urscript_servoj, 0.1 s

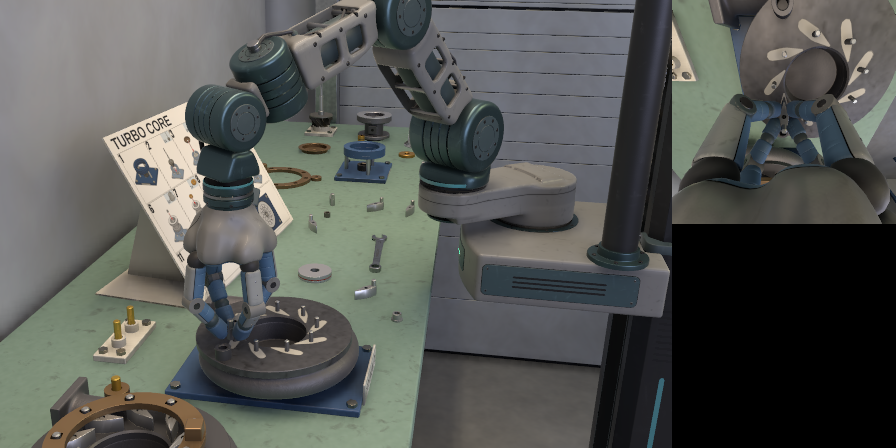R joints -36 -20 35 83 0 62 -80, 445 470 95, 0 0 -100, -73 69 0, 14, tips 0 -16 157, 16 0 157, 0 17 157, -17 0 157. Torso joints 573. Base. Camera 160 1299 555, 17 -92 -35, -98 -19 1
servoj([-0.6246, -0.3563, 0.6071, 1.4536, 0.0032, 1.0786, -1.4043])
rq_move(232)
set_thumb([0.000, -0.016, 0.157])
set_index([0.016, 0.000, 0.157])
set_middle([0.000, 0.017, 0.157])
set_ring([-0.017, 0.000, 0.157])
set_torso([0.573])
set_base([0.000, 0.000, 0.0000])

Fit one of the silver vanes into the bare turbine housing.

servoj([-0.6231, -0.3591, 0.6192, 1.4633, 0.0033, 1.0564, -1.4032])
rq_move(255)
set_thumb([0.000, -0.008, 0.153])
set_index([0.002, 0.001, 0.150])
set_middle([0.000, 0.003, 0.150])
set_ring([-0.002, 0.001, 0.149])
set_base([0.000, 0.000, -0.0001])
